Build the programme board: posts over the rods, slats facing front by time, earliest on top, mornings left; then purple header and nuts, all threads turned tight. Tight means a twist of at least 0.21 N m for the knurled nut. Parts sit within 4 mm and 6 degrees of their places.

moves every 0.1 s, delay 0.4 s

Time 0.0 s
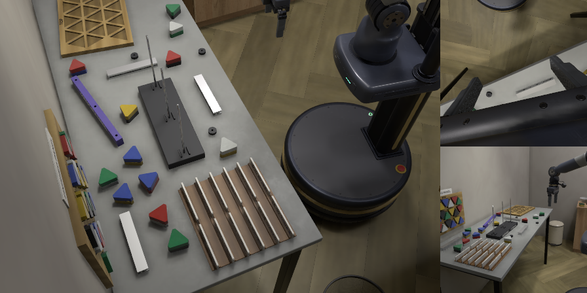C555 R544732527499600501522501402110e620637536

hold
R500497500
R500491500e500491500
R500483501e500482500
R501477501e501478500
R501475500e502479500
R500476500e501480500
R500479501e500480500
R500481501e500480500
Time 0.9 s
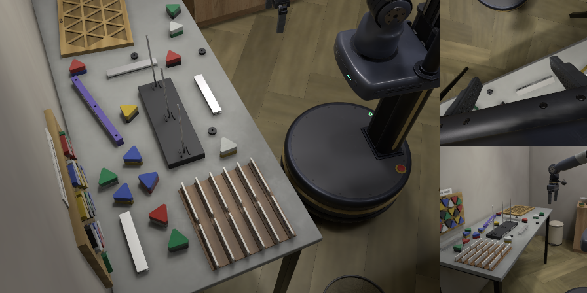C555 R544727527499600501522501402110e620633536

R501481500e500480500
R501480500e500480500
R500483501e498480500
R500490501e497484500
hold
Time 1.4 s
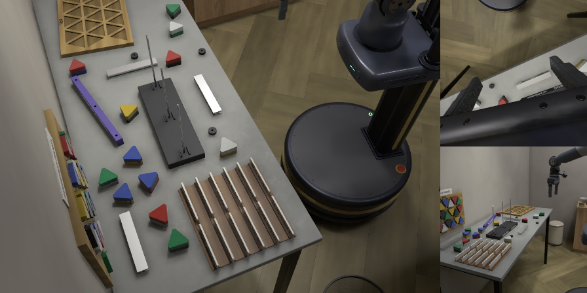C555 R544714527499600501522501402110e621622536

hold
hold
R500499500
R500499500500500500497
R498503499500502499500
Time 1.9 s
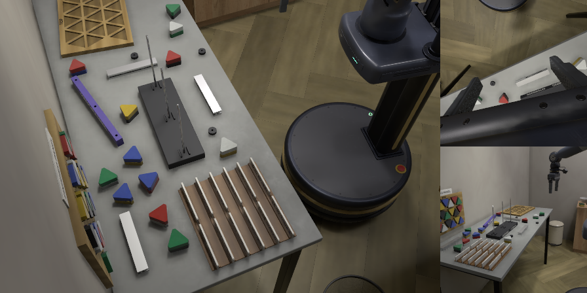C555 R544709527500600501522501402110e620613536

R494508498500505497494
R489515495501509495500
R486521492501513493494
R483525490501515492500
R482526490500516491495
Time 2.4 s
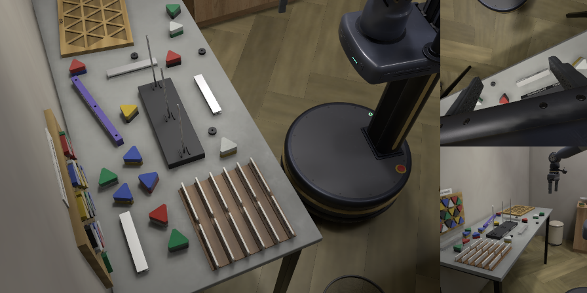C555 R543710527501600501520501402103e619614535

R482526490500516491500
R482526490499516491493
R483525489498516492500
R483525489498516492495
R482525489498516492500
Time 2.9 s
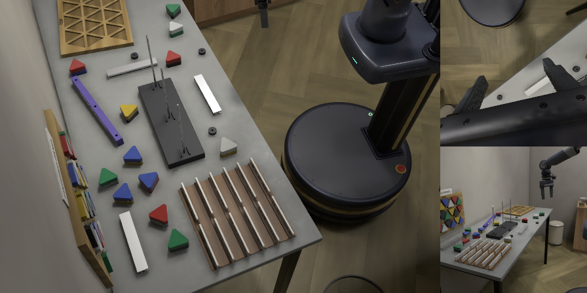C555 R535722522515599500494501400090e600620532

R481525489497516492494
R482525488496516492500
R482525488496516493494
R482525488496516493500
R481525488495516493494
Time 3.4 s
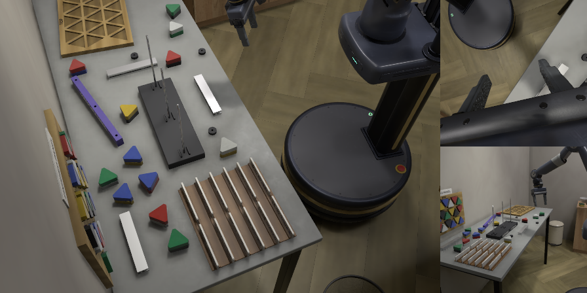C555 R524736516530595490464501407073e579632530

R481525488494516494500
R481524488494516494494
R480524487494516494500
R480525487493516494494
R480524487493516495500
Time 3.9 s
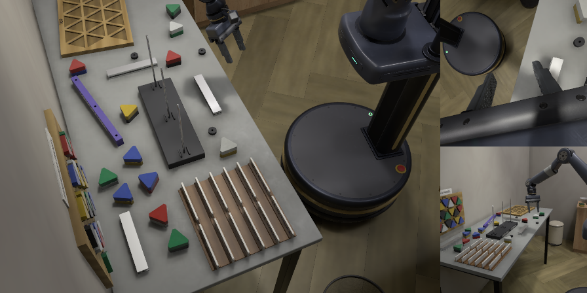C555 R514751509537588472438501421060e562649531

R479524488493517496495
R479524488493516496500
R481522489492515497500
R485521491494512498500
R491520495496508499500
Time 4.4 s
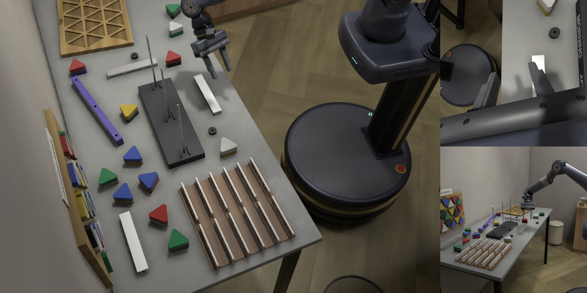C555 R502764502535580451418501443044e551667533

R496514497
R499506499500501500497
R500500500500501500497
hold
R501499501
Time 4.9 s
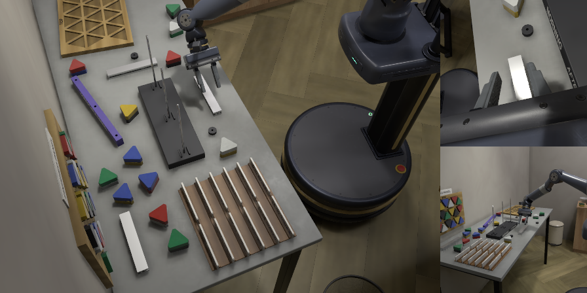C555 R494776497527572436408500462043e546682535

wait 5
R502498500
hold
hold
R501501501
R501508500500499500500
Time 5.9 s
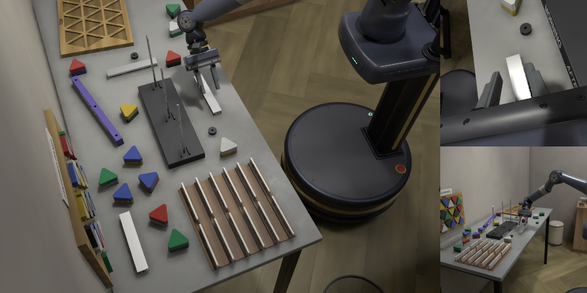C555 R494777497526572436407500463040e546683536

R501516499
R502523497500499501500
R502527498500499501500
R501524499500499500500
R501518500
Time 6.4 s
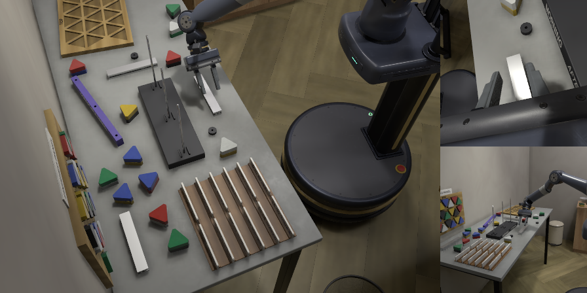C555 R494778497527572436407500462040e546684535

R501509500
hold
hold
R501499500500500500460
hold
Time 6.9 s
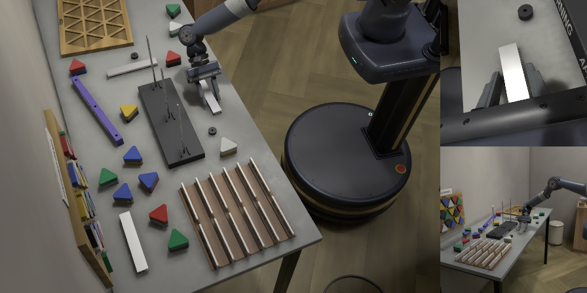C555 R494791496528572436408500461040e544695535

hold
hold
hold
hold
R501488501
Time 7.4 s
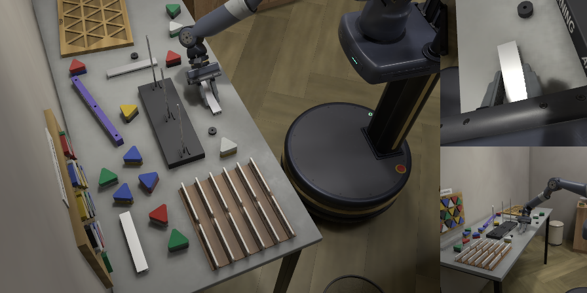C555 R495792496528572436408500461030e544696535

R501475501
R503462505502498502500
R506458510504496502500
R510464519507492504500
R514474526510489505500
R515480529512488506500
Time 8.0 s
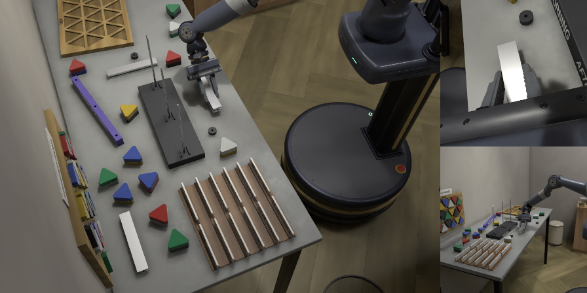C555 R495785496527572437408500460030e544691535

R515481531512488508500
R516481532512487509500
R516481532511487508500
R515480532511487509500
R514480531511488510500
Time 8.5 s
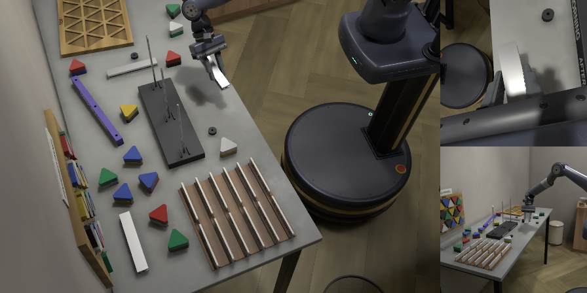C555 R501769508530584454416500446030e550670536

R514480530510488510500
R514481530510487511500
R514480530509487511500
R513479530509488511500
R513479530508488512500
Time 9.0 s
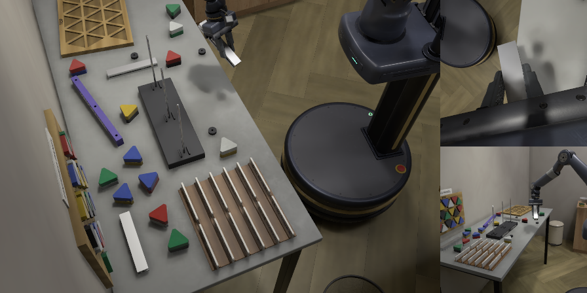C555 R509759525522595479431500428030e560651537

R513480529507488512500
R513479529507488512500
R513479529506488513500
R513479528505488513500
R512478529505488513500
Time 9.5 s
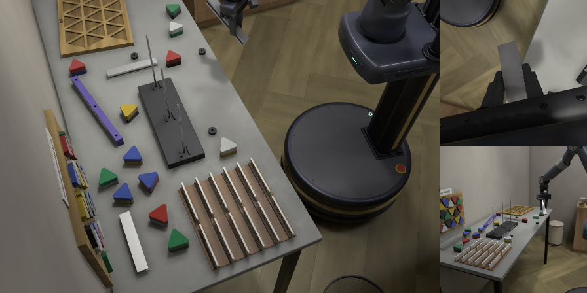C555 R516749541503600498450499413030e575635539

R512478528505488514500
R512478527504488514500
R512478527503488514500
R512478527502488514500
R513477527501488514500
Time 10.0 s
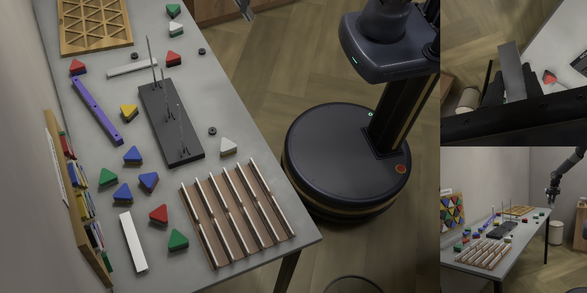C555 R523738557479597506472500404030e593623543

R513477526501488514500
R512478526501488514500
R512478526500487515500
R512477525499487514500
R511478524499488514500
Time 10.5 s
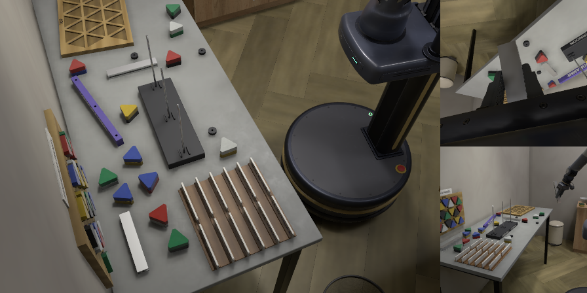C555 R530726571453588502494499400030e612616546

R508481519499491512500
R506487513500493508500
R503493506500496504500
hold
hold
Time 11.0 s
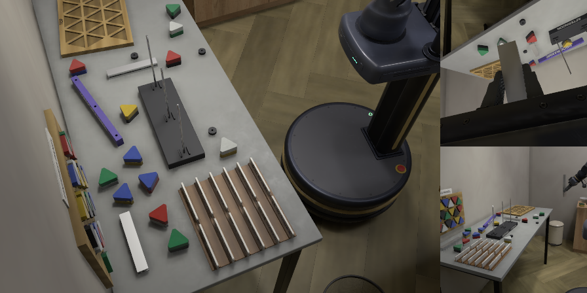C555 R536714584433573488516499401030e621614549

hold
hold
hold
R500501500
hold
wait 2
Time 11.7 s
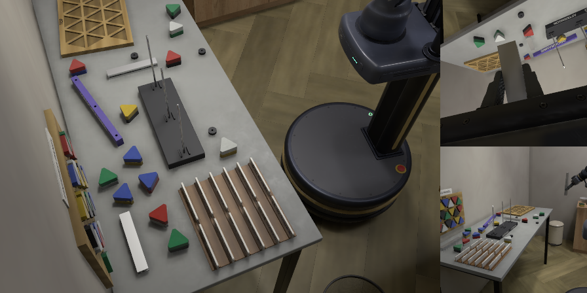C555 R537712587430569485521500402030e622614551

B502501501
B508504502
R500499499 B518509505
B528514508
B536518510
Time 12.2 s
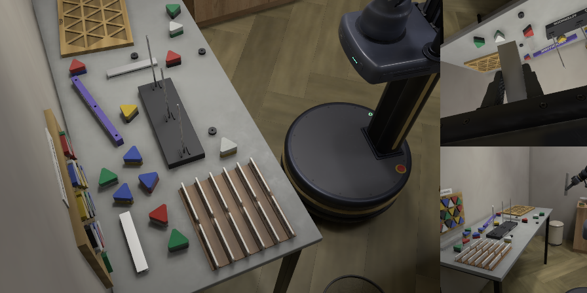C555 R537712587430569485521500402030e622614551

B542522512
B549526514
B554529516
B558531517
B559531517
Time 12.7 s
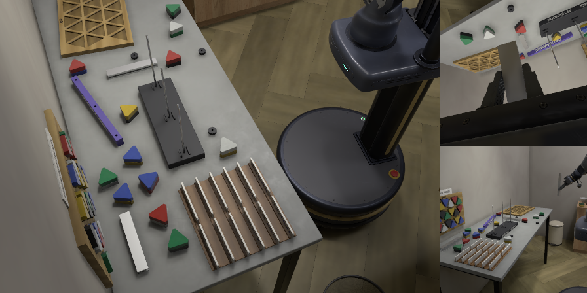C555 R525712574430569483524500403030e612614542

B559530517
B558530517
B556529517
B552528515
B546524513
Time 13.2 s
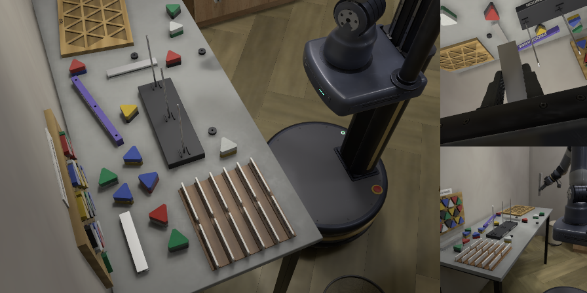C555 R497712543431570479529500404030e587614518

B540521512
B532516510
B524512507
B514507504
B505503501
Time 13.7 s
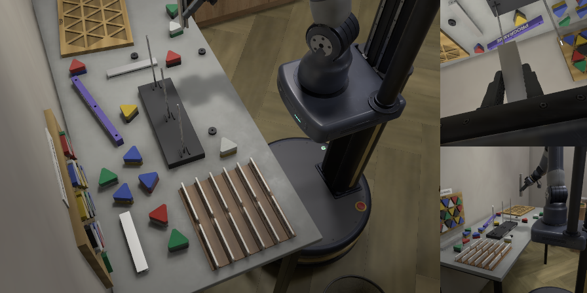C555 R473712514433570475535500406030e564614493

hold
hold
hold
hold
hold
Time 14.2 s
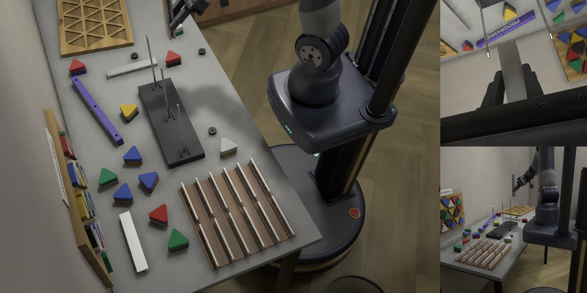C555 R466712504433570474537500407030e555614483

R499499501
R492500503
R483501506
R470502511
R462502514
R464504513
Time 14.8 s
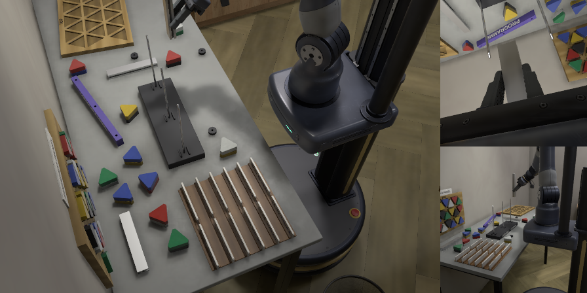C555 R466712505433569474537500407030e555614483

R472505510
R484507506
R494509503
R499509501
R501507500
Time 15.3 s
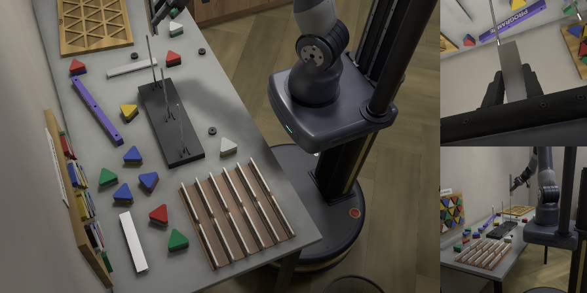C555 R451714510433570474537500407030e543618490

hold
hold
hold
hold
hold
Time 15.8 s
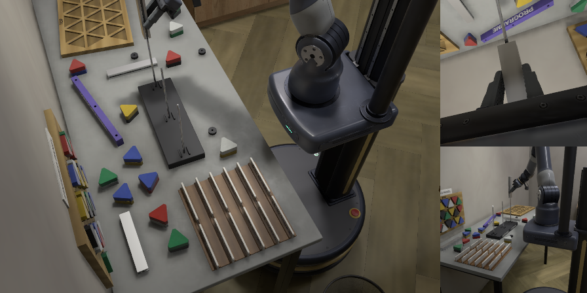C555 R446719512433569474537500407030e538621493

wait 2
R501508500
R501520500
R501532500
R501541499
R501545499
R501545500
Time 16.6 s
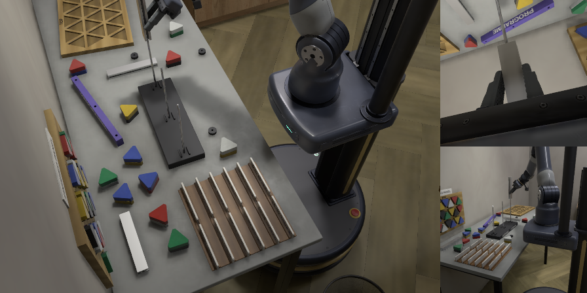C555 R446721512433569474537500407030e537622494

R501544500
R502545500501500499500
R502545500
R502544500
R502540499
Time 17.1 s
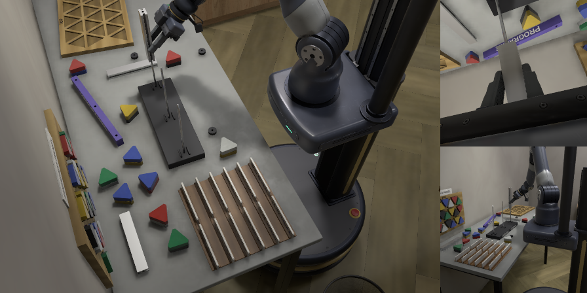C555 R446744512433569473537500407030e524631502

R502535500
R502524500500500500500
R502515499
R502506500
hold
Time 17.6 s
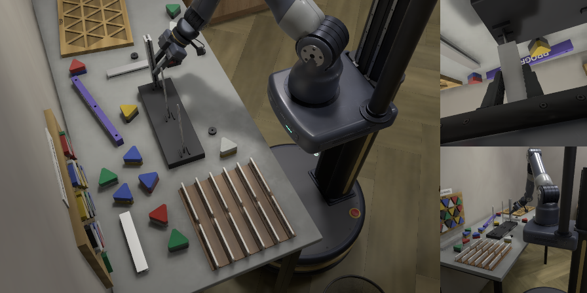C555 R446768512433570474537500407030e511647510

hold
R502499500500500500516
hold
R501498500
hold
